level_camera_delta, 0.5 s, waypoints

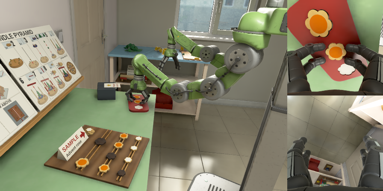R 213 436 1491, 0 100 0, -92 0 -38, 126, tips 18 -74 147, 18 74 147, -18 74 147, -18 -74 147. L -7 556 1141, 0 100 1, 92 1 -38, 41, tips 18 29 130, 18 -28 131, -18 -29 130, -18 30 130. Base. Camera 566, 2 41 91, 100 -5 0

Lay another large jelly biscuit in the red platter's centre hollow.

R500500500i500500500m500500500r500500500 L498485493500498500501t500500500i500500500m500500500r500500501 B500500500
